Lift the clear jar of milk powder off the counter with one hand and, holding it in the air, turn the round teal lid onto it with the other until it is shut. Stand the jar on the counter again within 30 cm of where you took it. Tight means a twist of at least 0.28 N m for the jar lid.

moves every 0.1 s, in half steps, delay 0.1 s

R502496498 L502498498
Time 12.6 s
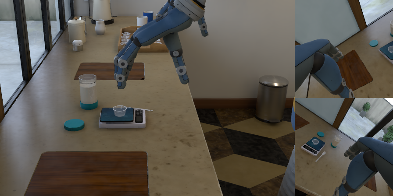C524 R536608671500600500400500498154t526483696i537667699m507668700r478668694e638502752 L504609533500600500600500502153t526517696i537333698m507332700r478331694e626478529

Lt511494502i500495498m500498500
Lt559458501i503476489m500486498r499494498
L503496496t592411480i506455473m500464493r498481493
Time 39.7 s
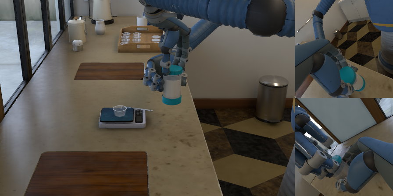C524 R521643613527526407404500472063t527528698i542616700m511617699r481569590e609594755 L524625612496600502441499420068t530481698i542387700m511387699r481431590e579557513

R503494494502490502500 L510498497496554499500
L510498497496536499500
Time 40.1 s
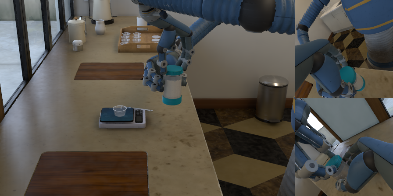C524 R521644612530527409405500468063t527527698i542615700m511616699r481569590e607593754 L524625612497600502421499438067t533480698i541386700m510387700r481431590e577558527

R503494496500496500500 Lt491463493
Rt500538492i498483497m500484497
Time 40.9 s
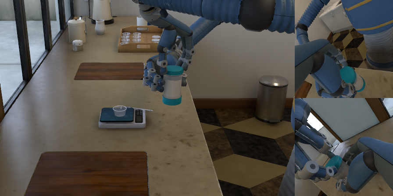C524 R521643612531527409405500468063t525527698i541615700m511616700r481569590e607593754 L524625612497600500422498437072t534483698i541385700m510386700r481431590e577558528

Lt497506500i500486500m500485500r500502505
L504492499500498500500t495512500i500479500m501477500r500502508
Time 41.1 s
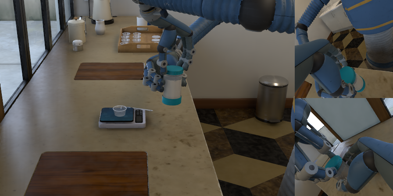C524 R521643612532527409406500467063t524527698i542615700m511617700r481569590e606593753 L524625612497600500422498438076t533484698i542382700m510383700r481431590e577558528

L504482499500494500500t495510500i500480500m501479500r500501510
R504496499 L505462497500488500500t496504500r500501509
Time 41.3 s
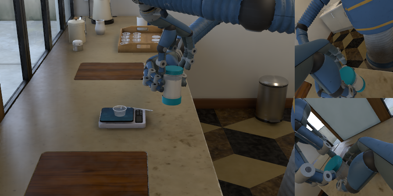C524 R521643612532527409406500467063t524527698i542615700m511617700r481569590e606592753 L525625612498600500422498437098t530491698i542367700m511367700r481433596e577558528

L505444497502482500500t498497500i500496500r500502508e500486498
R494496511 L505430497502478500500r500502506e503478492
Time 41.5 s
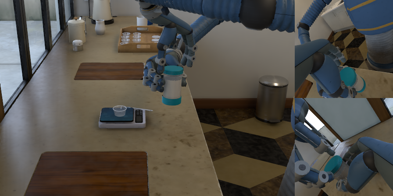C524 R521643612532527409406500467063t524527698i542615700m511617700r481569590e606592753 L525622612498600500424498434108t528494698i542360700m511360700r482434601e578556527

R481500534500502500500 L503426496502478500500t499497500e503480496
R464502560500504500500 L503426496500480500500
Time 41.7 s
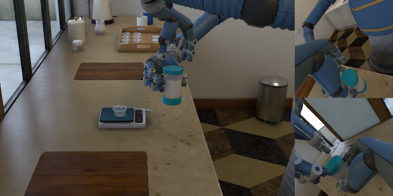C524 R521643612532527409406500467063t524527698i542615700m511617700r481569590e606592753 L525618612498600500428498431105t527491698i542360700m511360700r482435605e578554524

R453504578500506500500 L502430498500480500500r500500501
R450506588500510500500 L504442499500484500500
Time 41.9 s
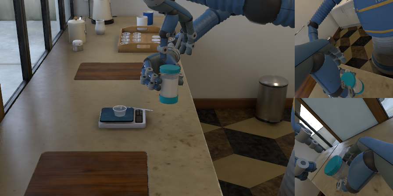C524 R517644618531527409405500468063t524527698i542615700m511617700r481569590e607592754 L524610612497600500433498425104t527490698i542360700m511360700r481435606e579551522

R447506590500512500500 L505452497502486500500
R449506590500514500500 L505468497
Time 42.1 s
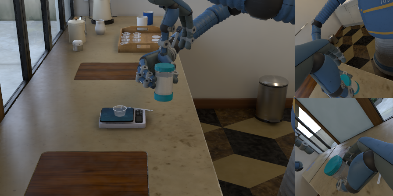C524 R513645626528527408404500471063t524527698i542615700m511617700r481569590e608592755 L524606612497600499437498422104t527490698i542360700m511360700r482435606e579548521

R448504588500514500500t505538492m499482494
R447504590502514500500
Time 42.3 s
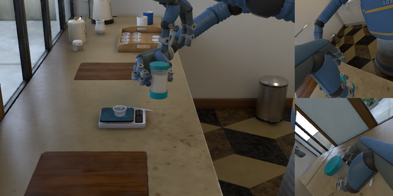C524 R508646634525527407403500474063t524527698i542615700m511617700r481569590e609592756 L524603612497600500439498421104t527490698i542360700m511360700r481435607e580546519

R447506590502514498500
R447508590500512498500
